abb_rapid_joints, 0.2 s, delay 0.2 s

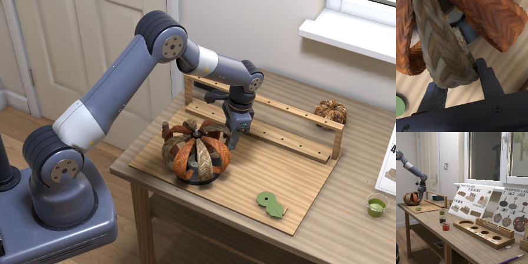R joints -9 60 66 4 64 -163, 562 97 838, -20 3 -98, 17 99 0, 40. Torso joints 521. Base. Camera -55 -1100 2115, 29 67 -68, 91 -41 -2
MoveAbsJ [-9.3,60.4,66.4,4.1,64.4,-162.9], vmax, fine, tool0;
g_MoveTo 39.8;
Set_torso [521.4];
Set_base [0.0,0.0,0.0];

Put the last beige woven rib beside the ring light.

MoveAbsJ [-9.3,60.6,66.5,4.3,64.1,-162.8], vmax, fine, tool0;
g_MoveTo 29.8;
Set_base [0.1,0.0,0.0];
